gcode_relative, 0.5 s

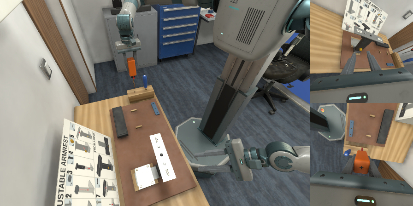R 473 -372 289, 1 2 -100, 97 -25 0, 42. L 513 252 214, 57 -58 -58, -22 -79 57, 43. Base. Camera 782 343 809, -37 -56 -74, -83 56 -1

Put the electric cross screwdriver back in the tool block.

T1 G91 G1 X-4.1 Y-14.0 Z-34.6 A0.0 B0.0 C0.0 S1.4
T2 G91 G1 X0.3 Y-0.1 Z-0.2
